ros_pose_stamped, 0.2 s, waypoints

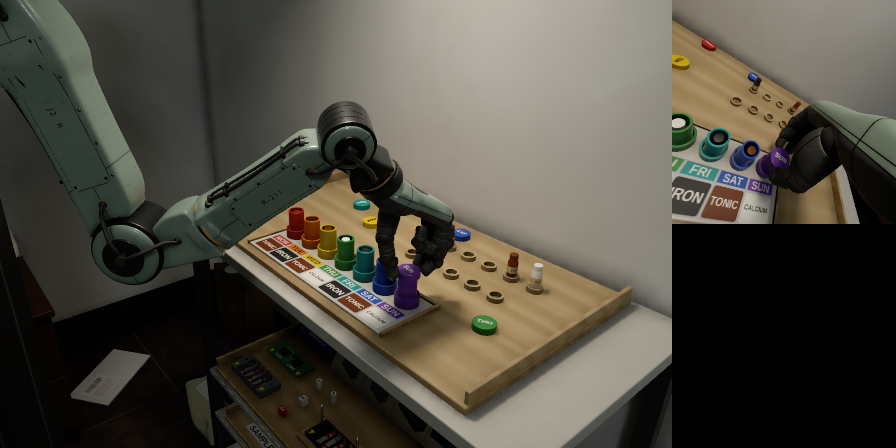R 593 49 90, 0 0 -100, 90 44 0, 33, tips 19 28 149, 31 80 150, 8 80 150, -14 52 67. Base. Camera 485 -733 528, -1 90 -43, 100 1 0
pose: {position: {x: 0.5932, y: 0.0492, z: 0.0896}, orientation: {x: -0.531, y: -0.848, z: 0.000, w: 0.001}}
gripper: {position: 0.0334}
thumb: {thumb_x: 0.0194, thumb_y: 0.0276, thumb_z: 0.1489}
index: {index_x: 0.0311, index_y: 0.0799, index_z: 0.1501}
middle: {middle_x: 0.0081, middle_y: 0.0802, middle_z: 0.1496}
ring: {ring_x: -0.0135, ring_y: 0.0520, ring_z: 0.0670}
base: {forward: 0.0000, left: 0.0000, turn_left: 0.000}

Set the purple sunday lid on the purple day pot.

pose: {position: {x: 0.5942, y: 0.0490, z: 0.0925}, orientation: {x: -0.531, y: -0.848, z: 0.000, w: 0.001}}
gripper: {position: 0.0346}
thumb: {thumb_x: 0.0194, thumb_y: 0.0266, thumb_z: 0.1488}
index: {index_x: 0.0311, index_y: 0.0809, index_z: 0.1501}
middle: {middle_x: 0.0081, middle_y: 0.0812, middle_z: 0.1496}
ring: {ring_x: -0.0135, ring_y: 0.0520, ring_z: 0.0669}
base: {forward: 0.0002, left: 0.0000, turn_left: 0.000}
